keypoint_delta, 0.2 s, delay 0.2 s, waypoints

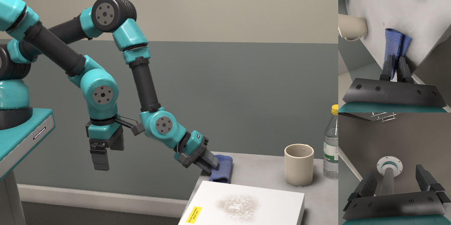R -216 717 1281, 0 100 0, -29 0 -96, 94. L 53 861 1438, 73 66 -15, -65 75 14, 16. Camera 1643, -4 43 90, 100 8 0

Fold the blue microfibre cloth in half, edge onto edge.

R500500500 L493488496493506509502501514
